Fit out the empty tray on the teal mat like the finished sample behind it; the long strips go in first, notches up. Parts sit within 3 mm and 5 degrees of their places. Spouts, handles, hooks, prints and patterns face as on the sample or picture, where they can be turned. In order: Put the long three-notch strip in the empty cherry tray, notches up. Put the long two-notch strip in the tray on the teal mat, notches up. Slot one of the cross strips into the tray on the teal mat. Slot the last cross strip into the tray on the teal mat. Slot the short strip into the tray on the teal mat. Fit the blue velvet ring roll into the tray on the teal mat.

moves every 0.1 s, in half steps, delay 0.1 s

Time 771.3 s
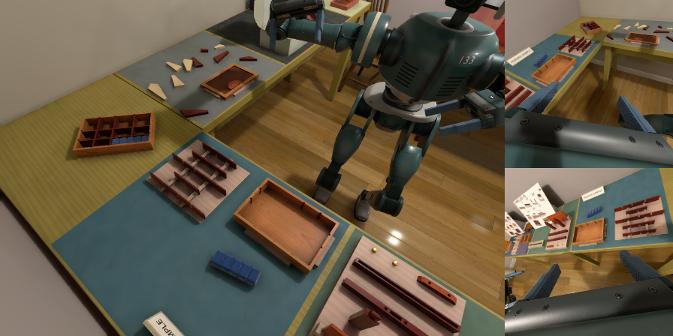C552 R532579415494565424412533535110e530603502 L618603371414551509526528592110e716628348

hold
B503498500
B512494499
B525489498
B537484498
B546479498
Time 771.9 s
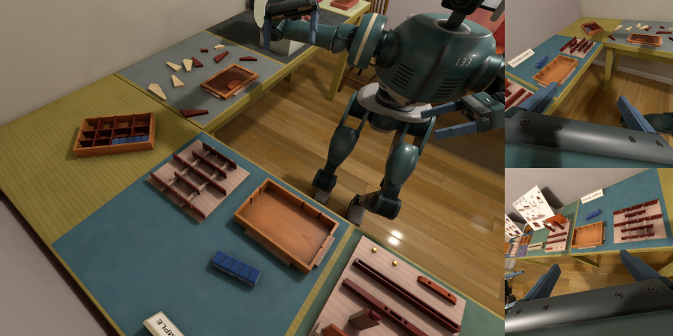C552 R524578410494565424413533535110e522603496 L610603365414550509527528592110e707628342

B552476497
B556474496
B557474496
B556474497
B551477497
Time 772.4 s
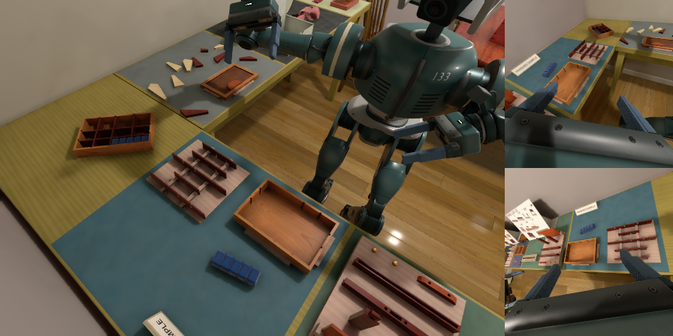C552 R497579391493565424413533537110e497603478 L583604346414551510528528592110e680628321

B542481497
B533485498
B522490499
B509496499
hold
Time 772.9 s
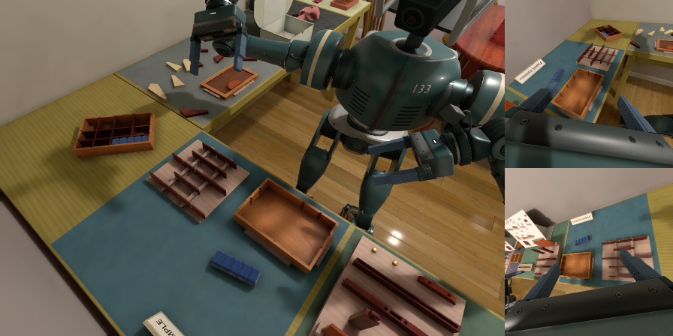C552 R483579381493565424413533537110e483603468 L568604335415551511529528592110e666628310

hold
hold
hold
hold
R494510495499498502460 L511498499
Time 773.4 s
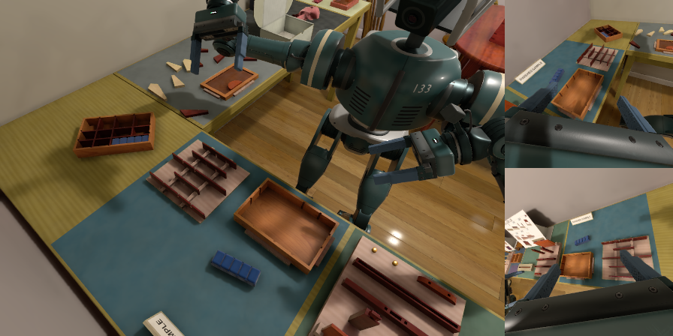C552 R484579382492565424413533537110e484603469 L569603336414551511529528592110e666628311

R486522488499496502460 L524496497
R474542475497492503460 L543490492500502500500
R465558465498488506460 L560486491499504502500
R457572458498484509460 L570484489
R453578457498480512460 L569484490
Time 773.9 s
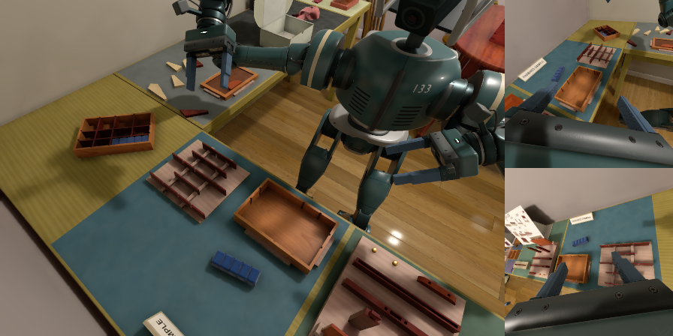C552 R476591375497563422409530528073e483617462 L582601334414550512530529591110e679628313

R451580456498476512460 L551488493500502500500
R451580453501472511460 L531494495
R451582453504466514465 L514498496500502500500
R452582454506458518500
R454580455507450519500e490508441
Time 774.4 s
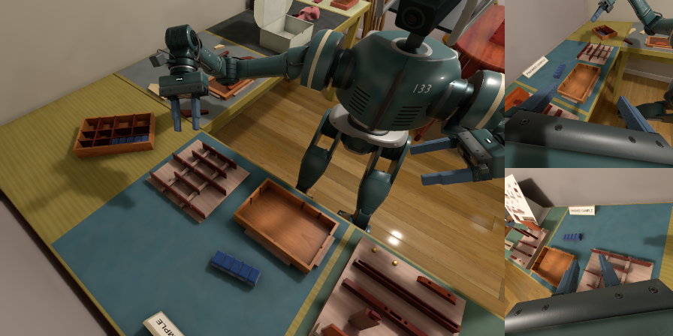C552 R463612362513564425402519500028e483625455 L590599333414550513531529591110e686627316

R455578457510442522500e488506416
R460572461513434524500e486492399
R466562469518432526500e490476392
R472552474519430527500e493456394
R477544481518432526500e497442405
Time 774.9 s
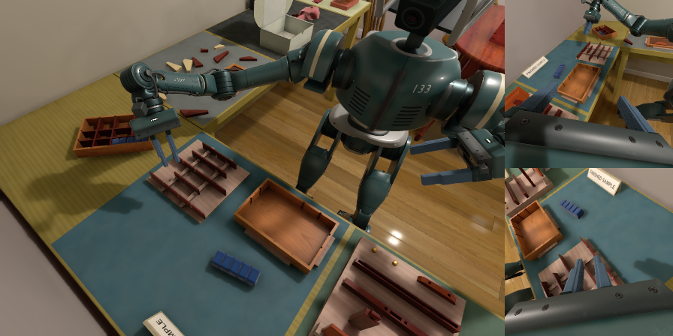C552 R453630353537578449417503445020e480621429 L590599333414550513531529591110e686627316

R482536490516444521500
R485534495513460516500
R491544498508478509500
R497552500
R499548502
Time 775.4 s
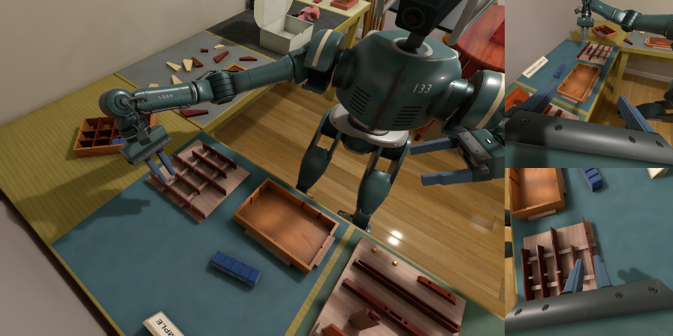C552 R451641351541586469438501421020e481615417 L590599333414550513531529591110e686627316

R500534500
R500516500
hold
hold
R500500500
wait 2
R498510499
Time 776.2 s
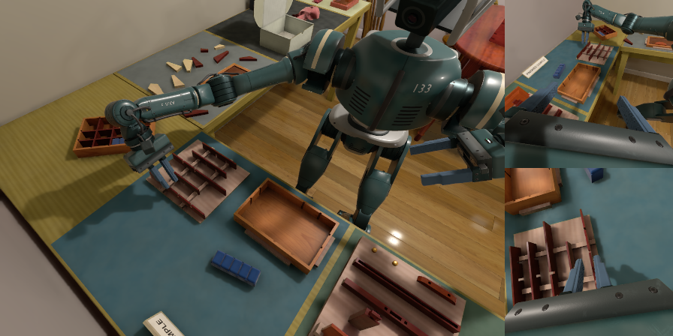C552 R450646351541586468438501422020e481617418 L590599333414550513531529591110e686627316

R498522499498498499500
R498536499
R498542499498500499500
R498536499
R500526500
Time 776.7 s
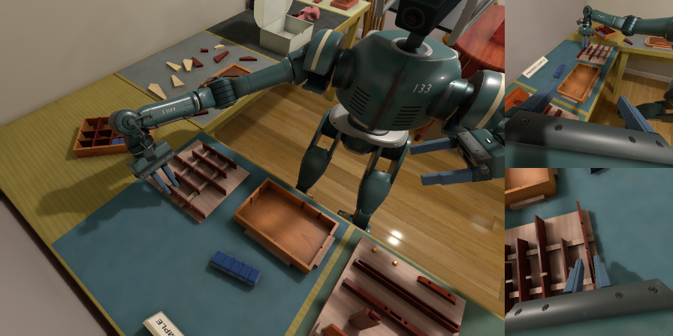C552 R450654350542585468438501422020e482620418 L590599333414550513531529591110e686627316

R500512500
hold
hold
R500500500500500500480
hold
hold
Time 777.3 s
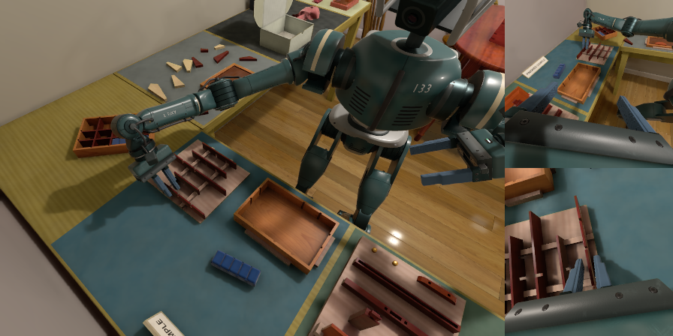C552 R450656350541585468438500421012e482621418 L590599333414550513531529591110e686627316

hold
hold
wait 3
R502488501
R502470501
R504438498 L502500501
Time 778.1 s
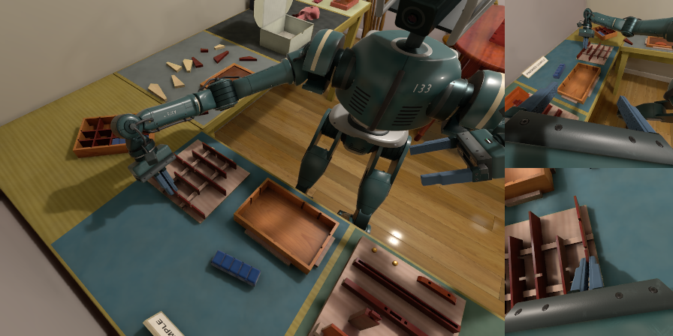C552 R450654350541585468438500421004e482620418 L590599333414550513531529591110e686627316

R515420495
R547434485
R583460473e497514529
R605482469
R611490468
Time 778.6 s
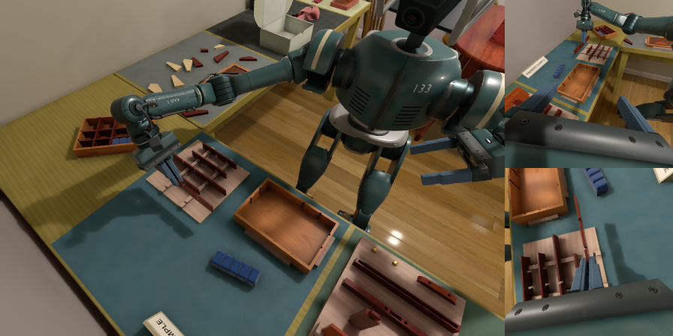C552 R462640347541586468438500421004e481620422 L590599333414550513531529591110e686627316

R612494467498498496500
R609496467
R609498467
R611500466
R609504467
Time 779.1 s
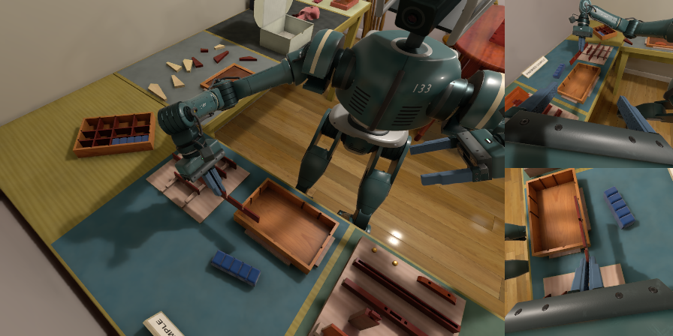C552 R492639338542585468439501421004e483626421 L590599333414550513531529591110e686627316

R609506467
R607506470
R601508471
R583512476
R560518482
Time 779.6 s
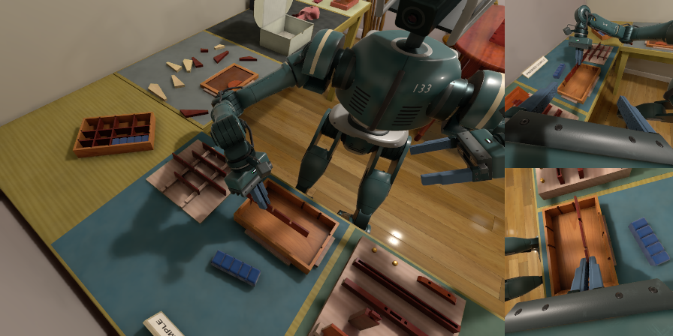C552 R520641330542585469439501421004e487631412 L590599333414550513531529591110e686627316

R532524490
R513526498
R503516500
hold
hold
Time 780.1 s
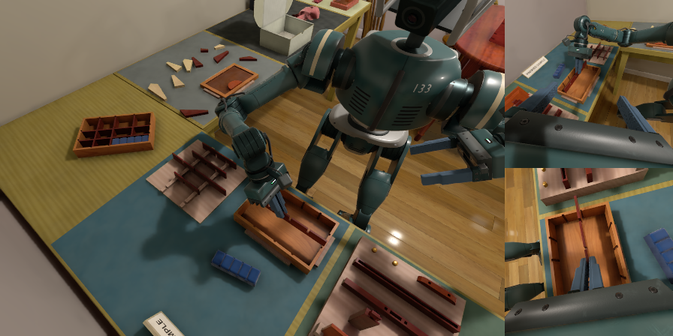C552 R526646328542585468439501421004e489633411 L590599333414550513531529591110e686627316

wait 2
R497508500
R496514502500500503500
R497514503
R499510502
R500510500
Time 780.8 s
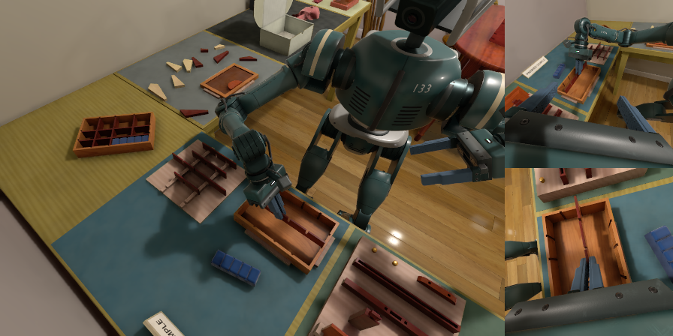C552 R525648329541586469439500421004e489634412 L590599333414550513531529591110e686627316

R500510500
hold
hold
hold
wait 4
R502508501
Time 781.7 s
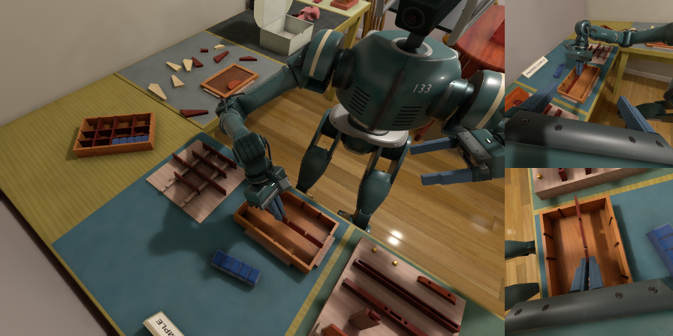C552 R525650329541586469438500421004e489634413 L590599333414550513531529591110e686627316

R502516501
R502522501e506516505
R500524500
R500522500
R500518500
